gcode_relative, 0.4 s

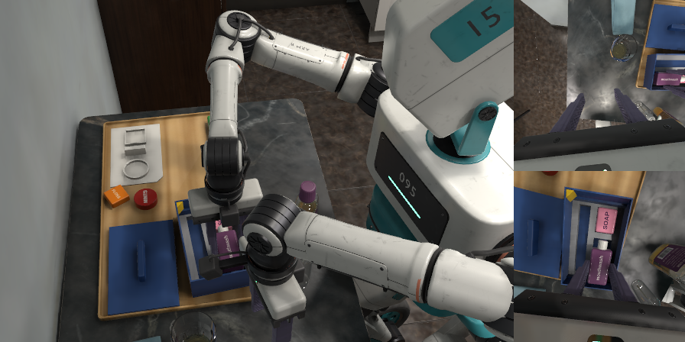R 420 -149 73, 0 0 -100, -99 15 0, 45. L 440 100 197, 0 0 -100, 0 -100 0, 70. Base. Camera 629 508 1047, -26 -62 -74, -92 38 0

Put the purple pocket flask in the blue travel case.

T1 G91 G1 X0.4 Y-0.2 Z-28.4 A0.0 B0.0 C0.0 S35.3
